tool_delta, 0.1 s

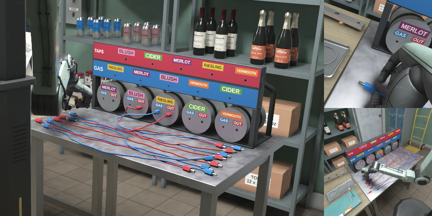R -331 526 1876, -22 96 19, 66 0 75, 12, tips 22 34 129, 23 78 131, 8 52 90, -13 48 80. Base. Camera 558, 2 25 97, 100 -7 0

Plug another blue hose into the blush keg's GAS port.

R499500500500500500500t500500500i499500499m500500500r500500500 B500500500
